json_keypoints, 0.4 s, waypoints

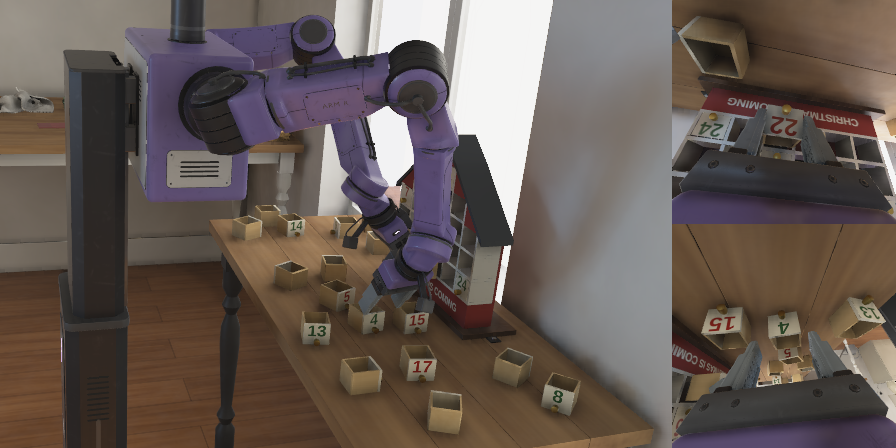R 411 -156 853, -12 56 -82, -98 -21 0, 66. L 521 -35 878, 57 0 -82, -1 100 0, 49. Base. Camera -223 -1455 1505, 35 88 -33, 94 -34 9
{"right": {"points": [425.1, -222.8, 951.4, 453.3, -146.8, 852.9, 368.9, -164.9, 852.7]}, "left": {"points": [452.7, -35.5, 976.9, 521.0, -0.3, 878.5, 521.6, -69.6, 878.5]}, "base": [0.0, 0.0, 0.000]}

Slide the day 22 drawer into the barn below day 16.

{"right": {"points": [424.8, -222.7, 951.5, 453.2, -146.9, 853.0, 368.8, -164.8, 852.7]}, "left": {"points": [468.0, -35.7, 977.5, 536.4, -5.5, 879.0, 537.0, -64.7, 879.1]}, "base": [0.2, 0.0, 0.000]}
